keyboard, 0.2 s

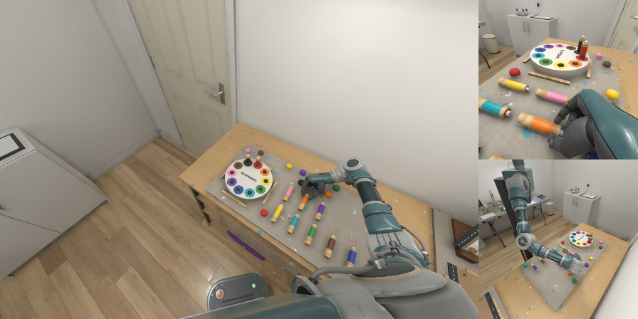R 309 679 334, -29 85 -43, -82 0 57, 8, tips 15 30 124, 15 63 126, 6 44 74, -10 40 66, -22 39 60. Base. Camera 716, 0 78 63, 100 0 0

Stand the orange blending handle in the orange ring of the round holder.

> a1 f5 s2 x3 thumb 0 -2 0
